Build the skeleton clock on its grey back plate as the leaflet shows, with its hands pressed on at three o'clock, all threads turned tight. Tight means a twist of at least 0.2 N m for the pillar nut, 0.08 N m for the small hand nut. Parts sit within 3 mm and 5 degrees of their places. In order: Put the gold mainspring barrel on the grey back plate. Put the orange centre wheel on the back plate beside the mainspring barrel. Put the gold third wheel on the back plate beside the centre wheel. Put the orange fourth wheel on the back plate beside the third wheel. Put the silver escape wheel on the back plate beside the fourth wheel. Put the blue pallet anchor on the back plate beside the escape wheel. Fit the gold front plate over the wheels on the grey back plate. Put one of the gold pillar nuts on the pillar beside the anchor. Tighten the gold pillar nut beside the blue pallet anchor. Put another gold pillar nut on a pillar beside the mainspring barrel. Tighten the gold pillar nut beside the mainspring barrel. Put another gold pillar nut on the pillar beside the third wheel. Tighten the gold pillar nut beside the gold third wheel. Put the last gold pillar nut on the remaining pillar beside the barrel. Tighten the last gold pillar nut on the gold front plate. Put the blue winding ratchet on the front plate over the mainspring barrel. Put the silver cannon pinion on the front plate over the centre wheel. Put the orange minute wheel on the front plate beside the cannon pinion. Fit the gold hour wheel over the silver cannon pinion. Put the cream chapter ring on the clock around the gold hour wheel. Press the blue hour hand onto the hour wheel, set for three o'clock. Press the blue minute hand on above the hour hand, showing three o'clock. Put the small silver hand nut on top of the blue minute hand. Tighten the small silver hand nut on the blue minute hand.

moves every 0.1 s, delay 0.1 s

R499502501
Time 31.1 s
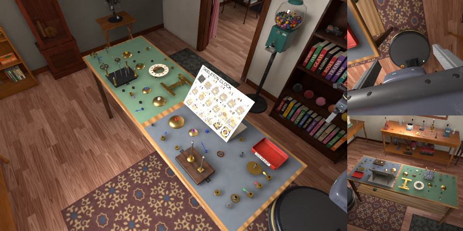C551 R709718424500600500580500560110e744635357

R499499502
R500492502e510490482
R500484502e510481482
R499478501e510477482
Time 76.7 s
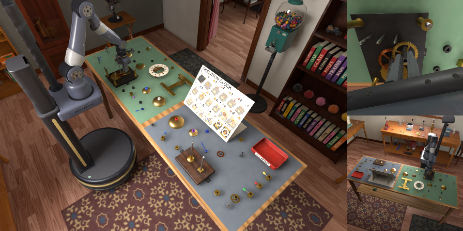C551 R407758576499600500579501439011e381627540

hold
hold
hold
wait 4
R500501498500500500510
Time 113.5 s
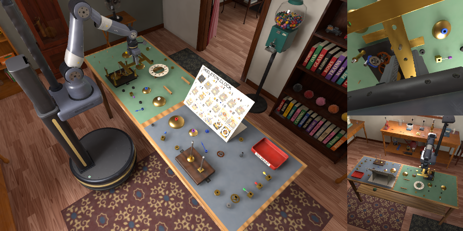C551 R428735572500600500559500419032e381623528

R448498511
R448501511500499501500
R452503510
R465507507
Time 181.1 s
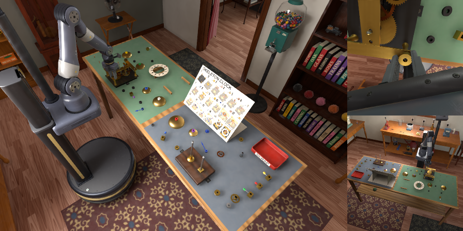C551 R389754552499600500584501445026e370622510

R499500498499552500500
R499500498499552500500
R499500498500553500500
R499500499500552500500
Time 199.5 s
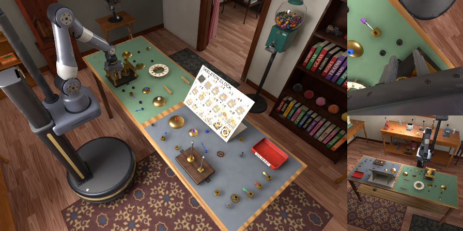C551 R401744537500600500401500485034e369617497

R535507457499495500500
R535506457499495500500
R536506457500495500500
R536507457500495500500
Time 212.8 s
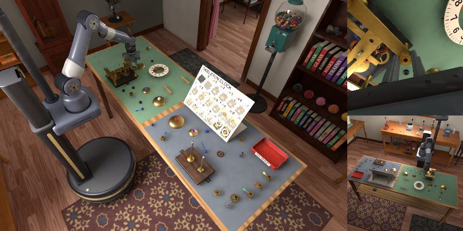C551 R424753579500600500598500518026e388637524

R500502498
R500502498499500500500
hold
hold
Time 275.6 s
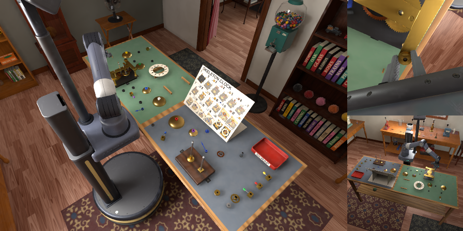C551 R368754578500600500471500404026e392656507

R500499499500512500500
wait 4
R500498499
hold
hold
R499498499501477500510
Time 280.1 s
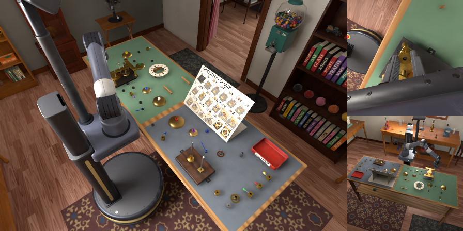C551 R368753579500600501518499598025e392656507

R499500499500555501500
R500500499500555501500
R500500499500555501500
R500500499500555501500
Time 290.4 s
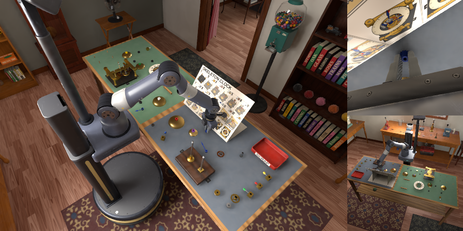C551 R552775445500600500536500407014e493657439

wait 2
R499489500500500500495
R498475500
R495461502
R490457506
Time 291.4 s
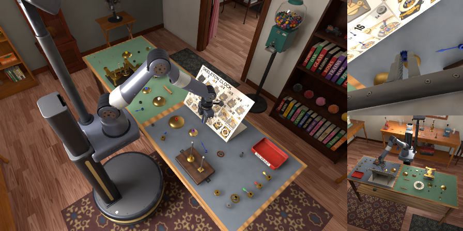C551 R543756452500600500536500407013e481641442

R456495532
R456495532
R456494532
R456494532
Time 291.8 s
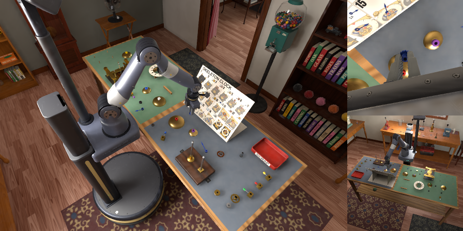C551 R524753466500600500536500407013e470632449

R456495531
R457495531
R456494532
R456494533
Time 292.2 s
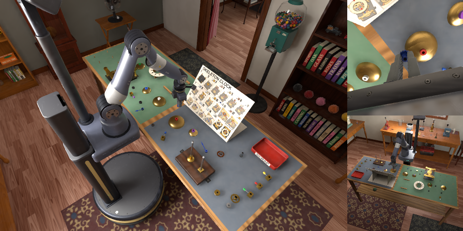C551 R505750480500600499536500407013e458626455

R456495532
R456495532
R457495532
R457495532
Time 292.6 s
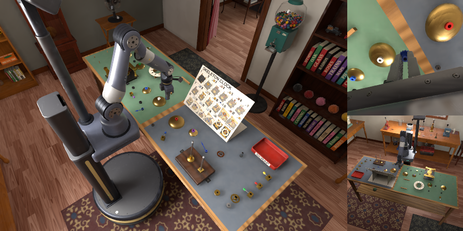C551 R486747495500600499536499407013e447623460

R457494532
R457494532501500500500
R457494532
R457495532
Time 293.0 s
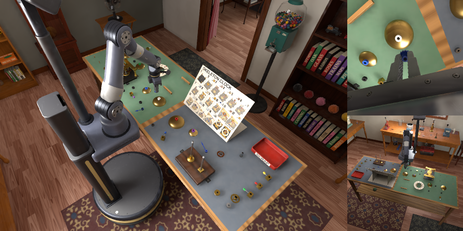C551 R468745509500600500536500407013e437621465

R458495532
R458495532
R457494532
R457494533
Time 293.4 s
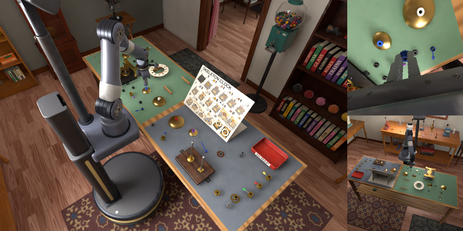C551 R449742523500600500536500407013e429621469

R457494533
R458495532
R458494531
R457494532
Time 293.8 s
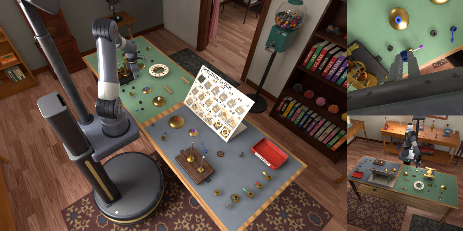C551 R430739537500600500536500407013e422623476

R458494532
R458495532
R457495532
R457494532
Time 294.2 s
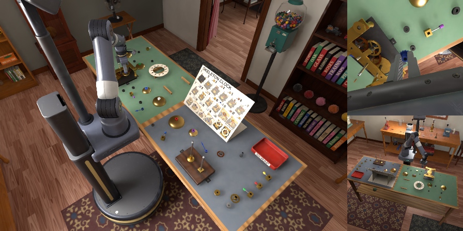C551 R411737551500600500536500407013e414628483

R457494531
R459498530
R465512526
R475527519
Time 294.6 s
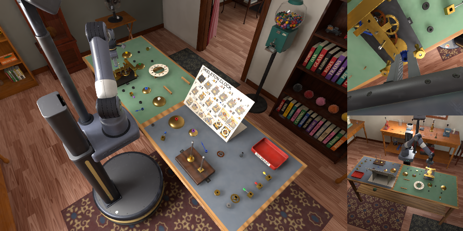C551 R393735565500600500536500407013e405635492

R487532510
R496528502
R501516499
hold
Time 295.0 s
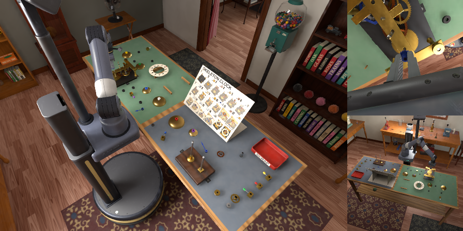C551 R385746571500600500536500407013e401643500

hold
hold
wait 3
R501500498
hold
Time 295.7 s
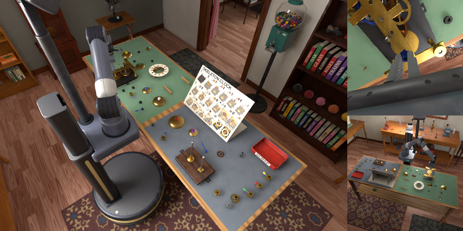C551 R386747571500600500536500407013e401644500

hold
hold
R501503500
R501506501500499499500
R501507500
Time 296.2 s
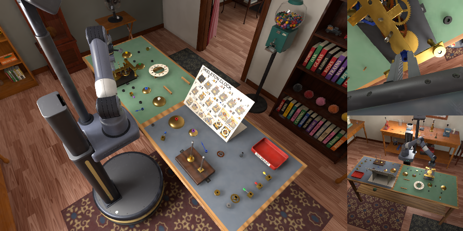C551 R386748570500600500536500407013e401644500

R500507499
R500507499
R500507499
R501508499
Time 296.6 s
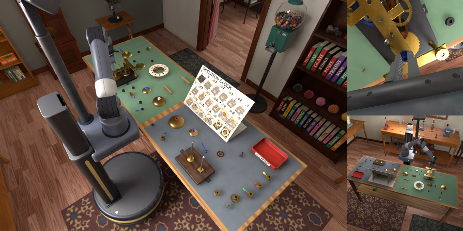C551 R386750571501600500537500407013e401645502

R501507499
R500505499
R500502499
hold
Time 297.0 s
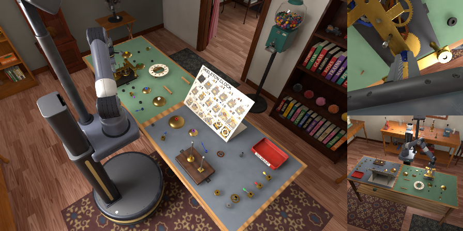C551 R386753571501600500537500407013e401646502

hold
R500501499501500500510
hold
R500501499500500500500
hold
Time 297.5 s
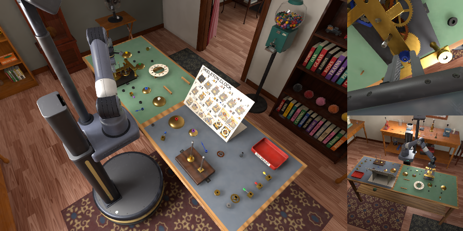C551 R386753571501600501537500407023e401646502

R501494499
R501483499
R503470498
R506460494
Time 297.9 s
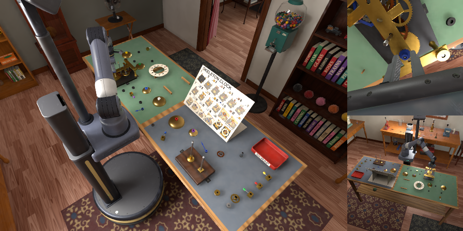C551 R386750571501600500537500407023e401645501

R516463486500501500500
R531478474500501499500
R540494467500501499500
R544502464500502499500
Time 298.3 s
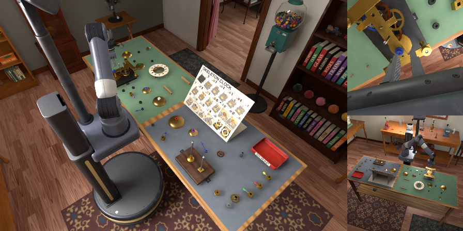C551 R393736565501600501536500407023e405635492

R543505465500502498500
R544506464500502498500
R543506464
R543506465500501499500
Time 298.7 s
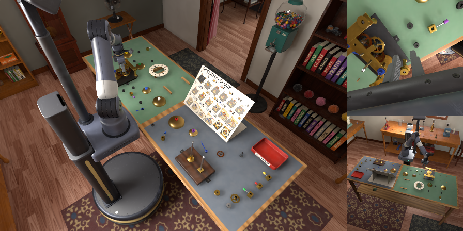C551 R412737550503600501533500406023e413627482

R543506465500502498500
R543506465
R543505464499502498500
R543505465
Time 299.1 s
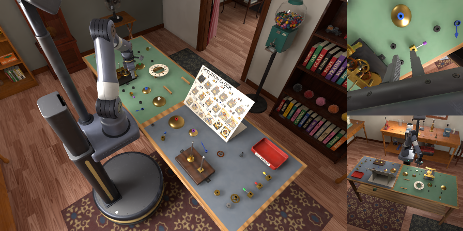C551 R431739535504600501531500405023e421622474

R543506465500502498500
R543506465
R543506465500501498500
R542506465500502498500
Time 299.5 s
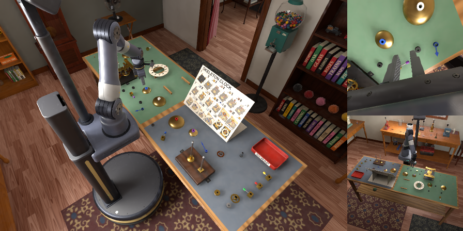C551 R449741520506600501529499404023e427620467

R543506464
R543505465500502499500
R544505465500502498500
R544506465
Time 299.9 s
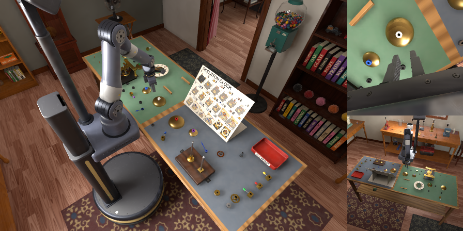C551 R468743505508600501526499404023e434619461

R544506465500501498500
R543506466500502498500
R544506466500502498500
R544505466500502498500
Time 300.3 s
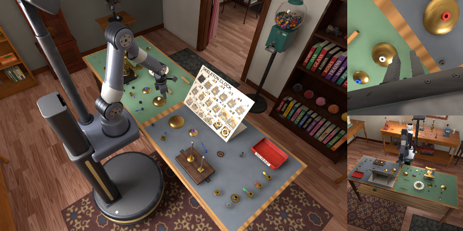C551 R486746490510599502524499403023e443620456

R543505466
R543506466500502498500
R544506466
R544505466500502498500
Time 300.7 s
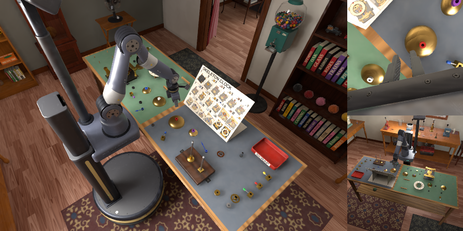C551 R505748475512599502522499402023e453622451

R544505466
R543506466500501498500
R543506466500502498500
R543506465
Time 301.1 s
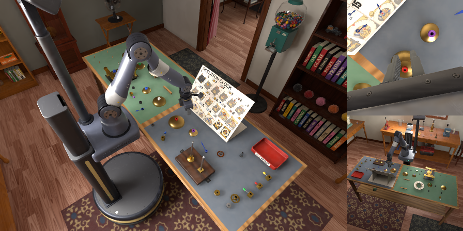C551 R524750460514599502520499402023e463627445

R543505466500502499500
R543505466500502498500
R543506465
R542506466500501498500
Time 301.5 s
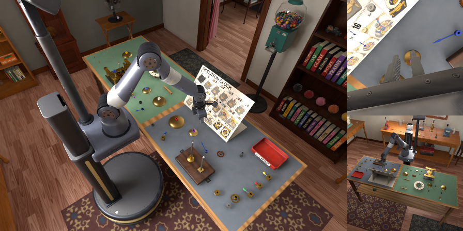C551 R543752445516599502517499401023e474634438

R542505466501502498500
R542505466501502498500
R543505465500502498500
R542505466
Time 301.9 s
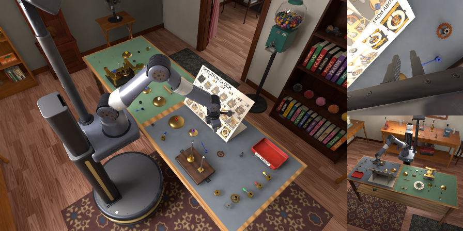C551 R561754430518598503515500401023e484644430

R542505465500502498500
R543506465
R542505467500502498500
R542505467
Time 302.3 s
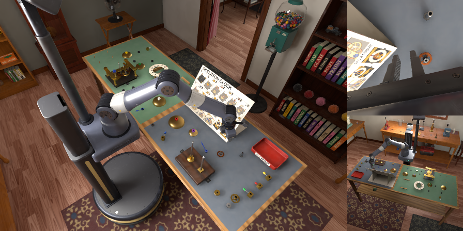C551 R580756415519598502512500401023e494659422

R538504470500501498500
R529503477500501498500
R518501485500501498500
R508500494
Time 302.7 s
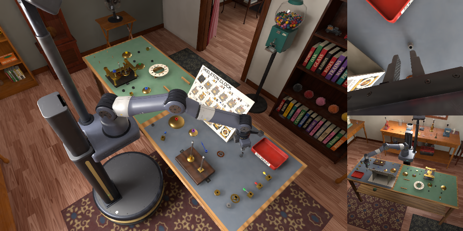C551 R595758403520598502510500401023e502682416

hold
hold
hold
hold
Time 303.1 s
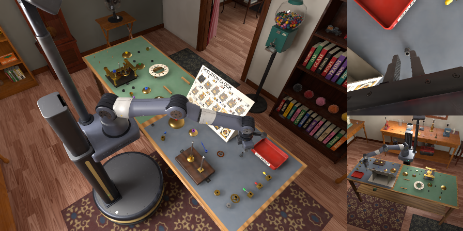C551 R598759401521598502510500401023e503686415

hold
R498499501
hold
hold
hold
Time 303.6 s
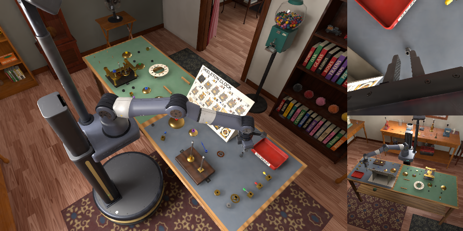C551 R597758401522598502510500401023e503685415

R498512499
R498522498
R498524498
R498518499
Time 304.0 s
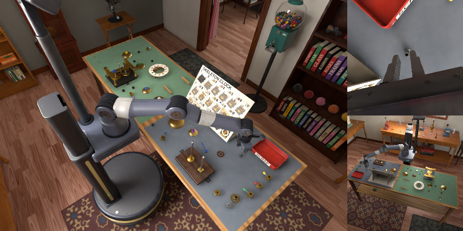C551 R597764401521598502510500401023e503687415

R498516500
R499514500
R500509500
R499503500
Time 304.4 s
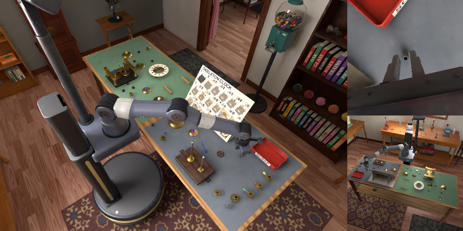C551 R597771401522598502510500401023e504691415

hold
hold
hold
R499500500500500500485
hold
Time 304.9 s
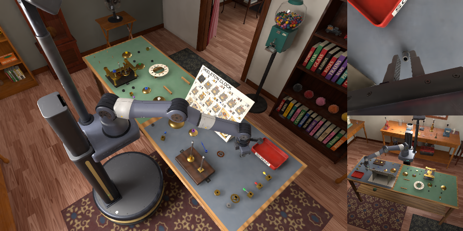C551 R597771401522598502510500401023e504692415

hold
hold
hold
R499501500500500500496
hold
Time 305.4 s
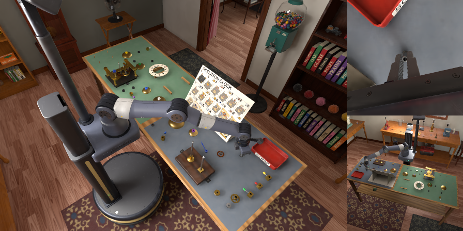C551 R597771401522598502510500401011e504692415

hold
R499488500
R498474501
R496459503
